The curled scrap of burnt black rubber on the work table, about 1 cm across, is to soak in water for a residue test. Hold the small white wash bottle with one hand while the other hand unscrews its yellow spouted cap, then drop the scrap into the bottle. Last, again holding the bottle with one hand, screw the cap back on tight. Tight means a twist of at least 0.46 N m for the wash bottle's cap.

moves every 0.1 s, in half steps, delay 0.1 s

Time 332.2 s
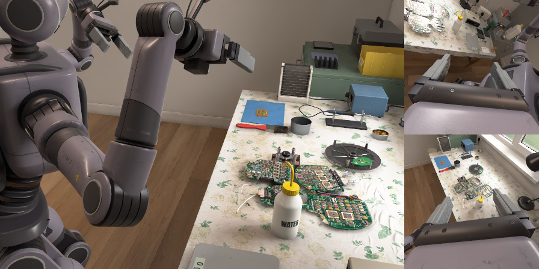C527 R516555444557551564581480444094e469591377 L443574534561550439453461421094e389602610

hold
R499500502
R502502507501498498500
R504506516502492499500
R507512527505488497500
R511516538505484495500
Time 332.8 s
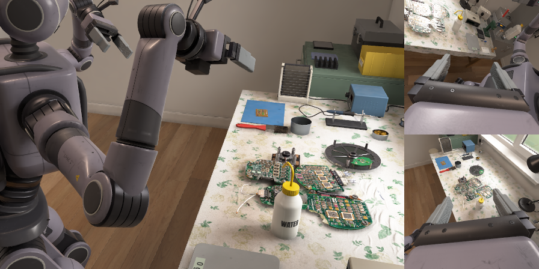C527 R516556446556550566582479446094e469591378 L443574534561550438453461421094e389602610

R511518546508480494500
R511520554510478492500
R511524559515476490500e504526507
R510526563520476489500e502534507
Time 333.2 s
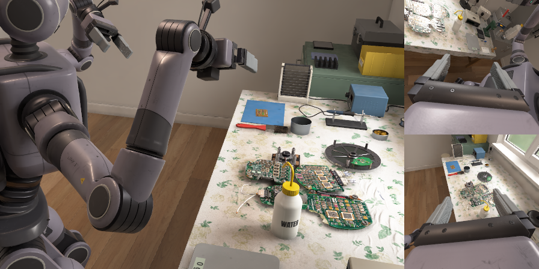C527 R519560456548543576588478457094e470595379 L443574534561550439453461421094e389602610

R507528566523476490500e500540506
R507530566526478488500e501542511
R508530562530480489500e501546513
R508530558534484488500e494548509
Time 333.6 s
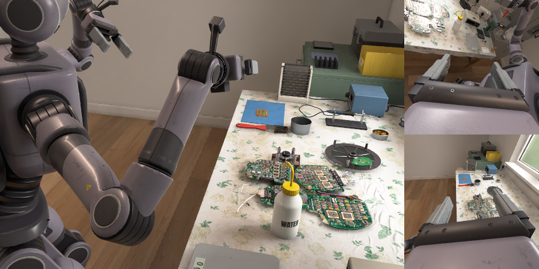C527 R521566471536526590592476470094e470603380 L443574534561550439453461421094e389602610

R510532550536492489500e490548508
R514534541537500491500e485550509
R517538529538506496500e481552509
R522544518538514498500e477552508
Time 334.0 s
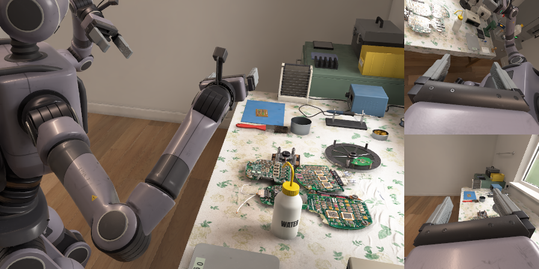C527 R524574483531494595592478469094e467616383 L443574534561550438453461421094e389601610

R527552507535522499500e472550505
R530558496531530502500e470546504
R531568485527536507500e465544505
R529580477522540510500e464540505
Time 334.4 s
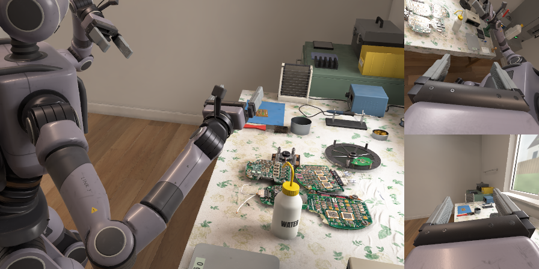C527 R529585484544473586586487451094e463624384 L443574534561550439453461421094e389602610

R525590467513544514500e462536504
R520598462508546519500
R513602458501544519500
R506604454497542520500e460526502
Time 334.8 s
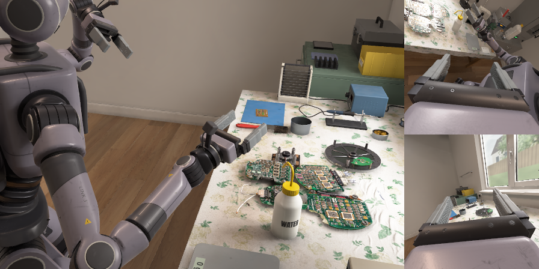C527 R535607476575472560563503423094e452634385 L443574534561550438453461421094e389602610

R496602453492540523500e460526504
R487598455490538524500e464520503
R482592458488534524500
R479584463488528522500
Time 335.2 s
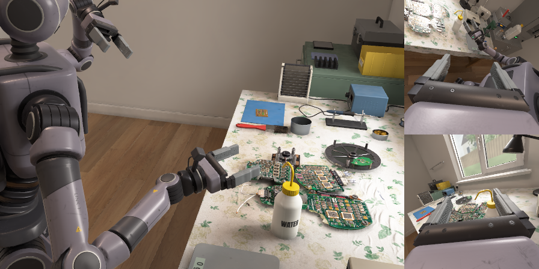C527 R533630466593489536536506407094e443639385 L443574534561550438453461421094e389602610

R478570467489524520500
R477558471489520518500
R481546478490514514500
R485532486494508509500
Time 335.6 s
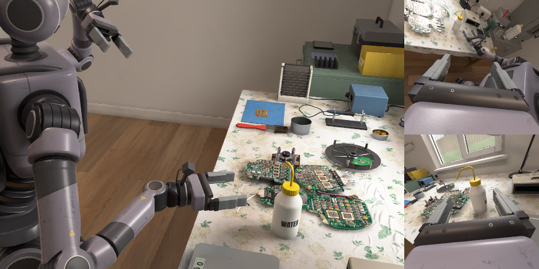C527 R528644459598505520520502402094e438641386 L443574534561550438453461421094e389602610

R492516492497504505500
hold
hold
R500500500
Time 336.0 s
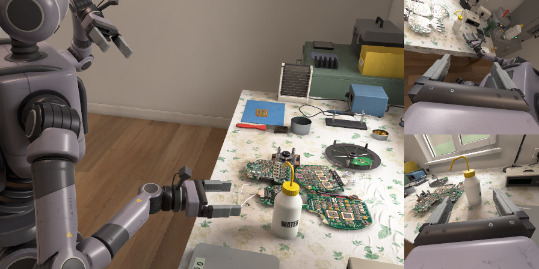C527 R527648458598509517517500401094e437641386 L443574534561550438453461421094e389602610

hold
R504502501
R518508503
R533518507
R555530512
R570538516
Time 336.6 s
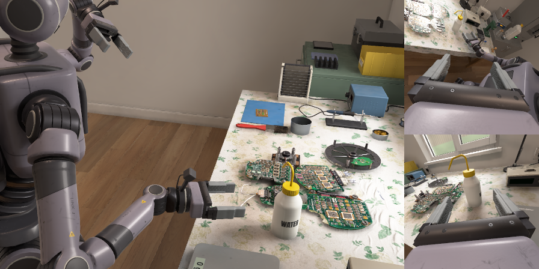C527 R531650459598509517517500401094e439643388 L443574534561550439453461421094e389602610

R582544519
R586546520
R582542517
R573534515
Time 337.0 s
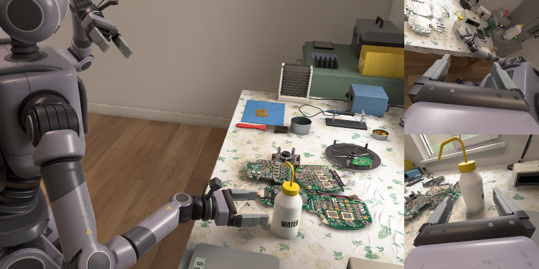C527 R548659462598509517517500401094e448648398 L443574534561550439453461421094e389602610

R560524514
R553516512
R549510509
R547508508
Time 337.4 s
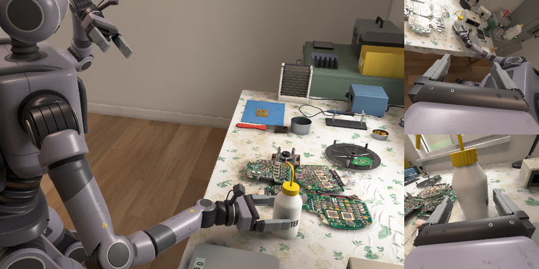C527 R563665465598509516517500401094e456650408 L443574534561550439453461421094e389602610

R542506507
R533504507
R518502503
hold
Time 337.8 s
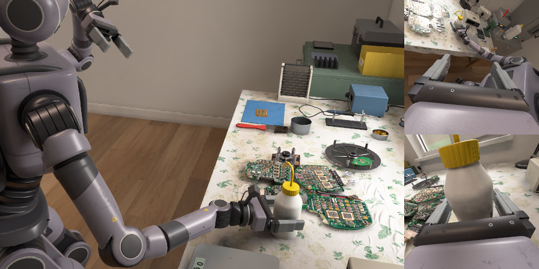C527 R572666467598509517517500401094e462649414 L443574534561550439453461421094e389602610

hold
R500498500498500499493
hold
hold
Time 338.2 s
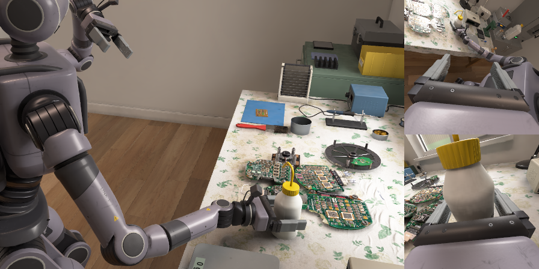C527 R572666467598509517517499401094e462649414 L443574534561550439453461421094e389602610

hold
hold
R500500500500500500493
hold
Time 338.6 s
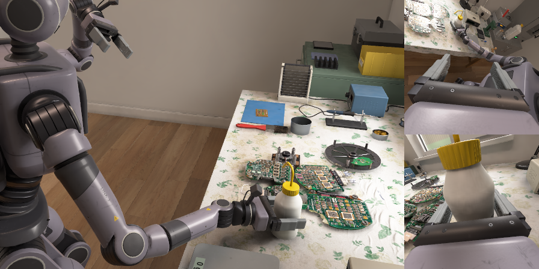C527 R572666467598509516517499401080e462649414 L443574534561550438453461421094e389602610

R500502500500500500493
hold
R500502500500500500493
hold
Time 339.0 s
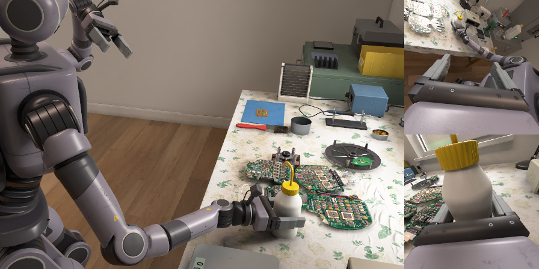C527 R572666467598509517517500401075e462649414 L443574534561550438453461421094e389602610

hold
hold
R500502500500500500493
R500502500500500500504
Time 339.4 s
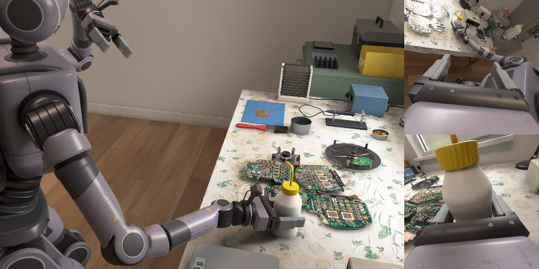C527 R572666467598509517517500401074e462649414 L443574534561550438453461421094e389602610

hold
hold
hold
hold
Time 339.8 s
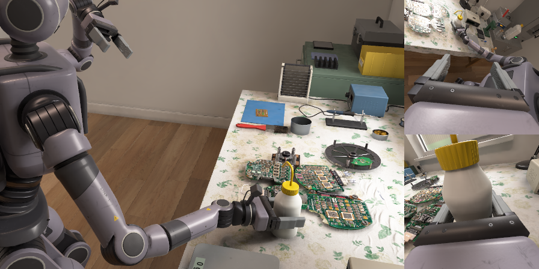C527 R572666467598509517517500401074e462649414 L443574534561550438453461421094e389602610

hold
hold
R496482499 L504502499505504497500
R490460497 L509506498510510494500
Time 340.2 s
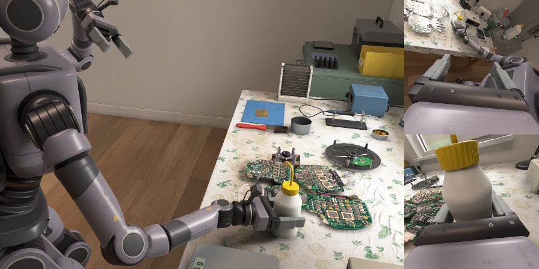C527 R572666467598509517517499401074e462649414 L443574534561550439452461421094e389602610

R485440500 L512508495515514491500
R478436507500498500500 L516510496519518491500
R461446523500492500500 L519512497524522488500
R444464541500484500500 L520512495524524486500
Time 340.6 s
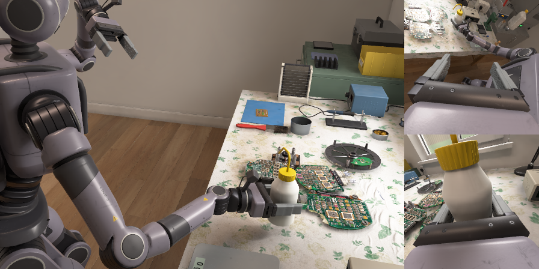C527 R568653468598509518518500402074e463646408 L446576533557554438441475424094e392602608

R427484557500478500500 L518512494524524486500
R418498569502476499500 L520514495524524488500
R414506575502474499500 L520514495524524488500
R412506576500472500500 L520514495524524486500
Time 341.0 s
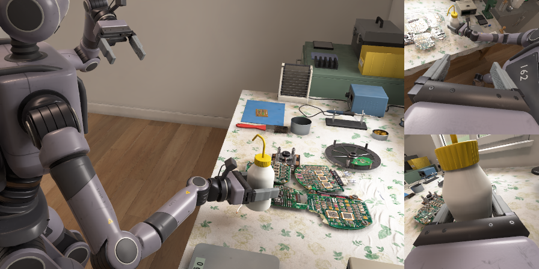C527 R551651481594509534534500406074e460645403 L450579532551560439426495433094e396601606

R412506574500472500500 L518514494524524486500
R412506574500474500500 L518516494522524487500
R410506576500474500500 L520516495522526487500
R412506574500474500500e480516513 L518516496522526487500
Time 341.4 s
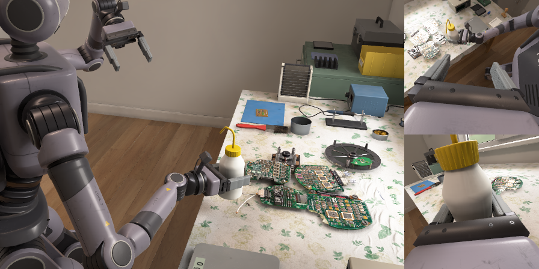C527 R532653498585509552552500415074e456647403 L455582530546566441415515450094e400600603

R412506574500472500500e481518516 L516516494521526489500
R410506574500472500500e489516518 L516518494521526489500
R411508572500474500500e492514521 L518518494521528489500
R410504574502474499500 L518518496521528489500
